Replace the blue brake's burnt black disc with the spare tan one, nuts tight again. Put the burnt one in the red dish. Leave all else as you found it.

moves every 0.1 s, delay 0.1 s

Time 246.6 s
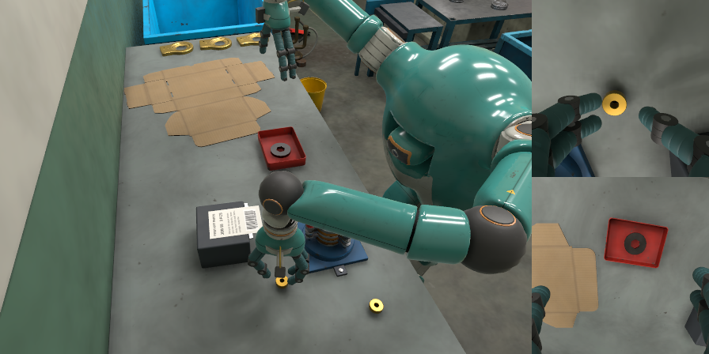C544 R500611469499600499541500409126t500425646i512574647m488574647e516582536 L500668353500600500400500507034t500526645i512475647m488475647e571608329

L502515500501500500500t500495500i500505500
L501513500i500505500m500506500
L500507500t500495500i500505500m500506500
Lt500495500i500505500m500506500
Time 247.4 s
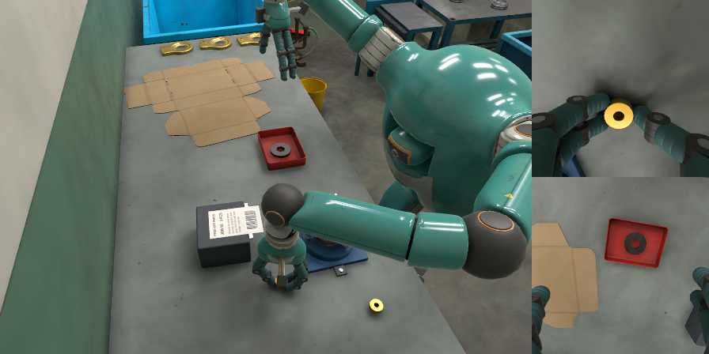C544 R500611469499600499541500409126t500425646i512574647m488574647e516582536 L501675353500600500400500507020t500519646i512482647m488482647e571610328

L500498500i500511496
L500491500t500484494i500512496m500513495
L501480500t500488496i500509497m500511497
L502467502500497500500
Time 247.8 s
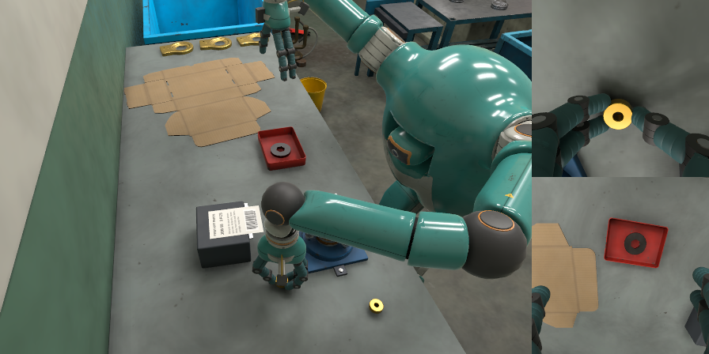C544 R500611469499600499541500409126t500425646i512574647m488574647e516582536 L501673353500600500400500507017t500517645i512483646m488483646e571609328

L504457505500493500500
L507452510500485500500m500511496
L512453516500476500500t500487495i500510497
L518461522500464501500t500485494i500512496m500513495
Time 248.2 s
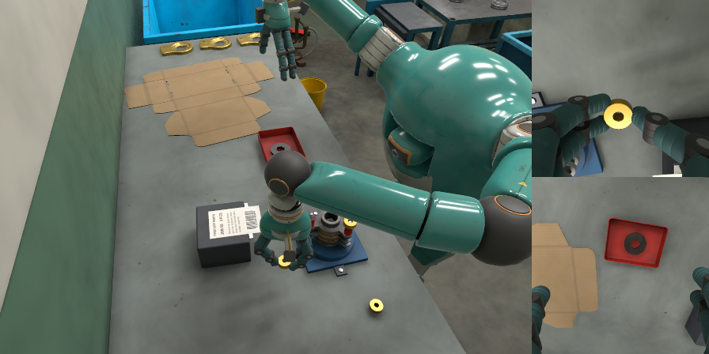C544 R500611469499600499541500409126t500425646i512574647m488574647e516582536 L503656355500600500400500495017t500518645i512483646m488483647e573602329

L522472528500455501500t500482492i500514495m500515494e510474503
L524484531501451500500e511467507
L524493532501449500500i500513495e510470508
L525498532501448500500e508479506
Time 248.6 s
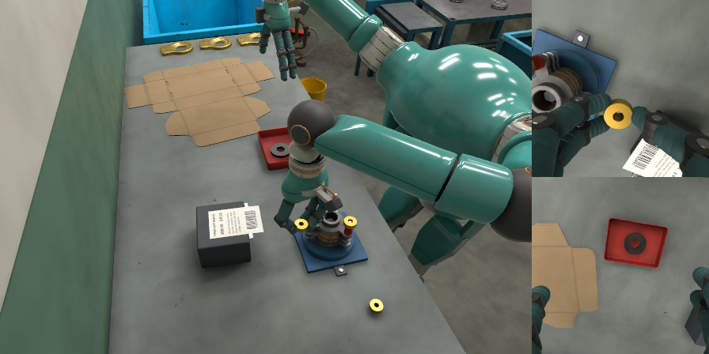C544 R500611469499600499541500409126t500425646i512574647m488574647e516581536 L512643366499600500422499437017t500517645i512484646m488484647e578589330

L525500531501448500500e507482506
L524500531501449500500e506480509
L524500532501449500500e505480511
L521501527501456500500e504483510
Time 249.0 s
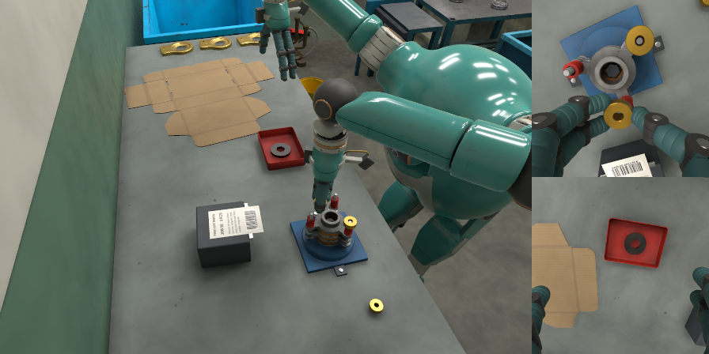C544 R500611469500600499541500409126t500425646i512574647m488574647e516581536 L523643380499600500489500401017t500517645i512484646m488484647e581580333

L515503519501469500500
L509503511501482500500
L503502504500492500500t500485494i500511496m500513495
Lt500488496i500509497m500511496
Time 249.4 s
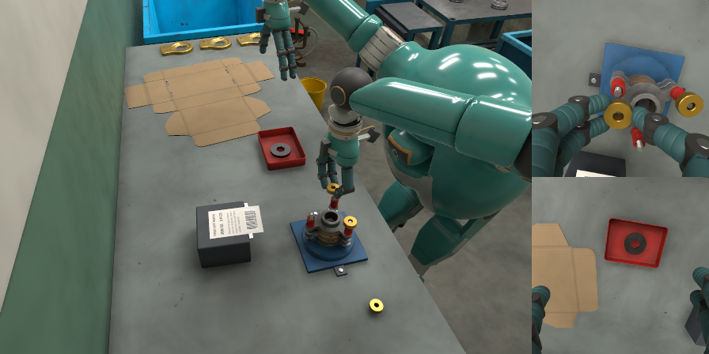C544 R500611469499600499541500409126t500425646i512574647m488574647e516581536 L530644389499600500537500407017t500517645i512484646m488484647e582575337

hold
Lt500488495
L502501501501500500500
L506503502
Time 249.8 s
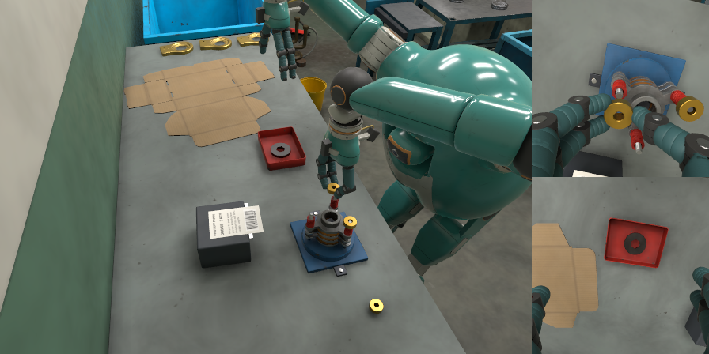C544 R500611469499600499541500409126t500425646i512574647m488574647e516582536 L530644390499600500539500408017t500518645i512484646m488484647e582574337

L506505503
L503507502
L500509501
L500509500
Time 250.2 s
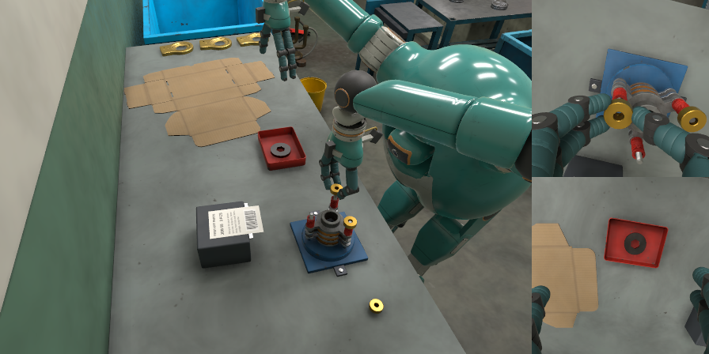C544 R500611469499600499541500409126t500425646i512574647m488574647e516582536 L532646391499600500539501408017t500518645i512484646m488484647e582575336

L500506500
hold
L500501500
hold
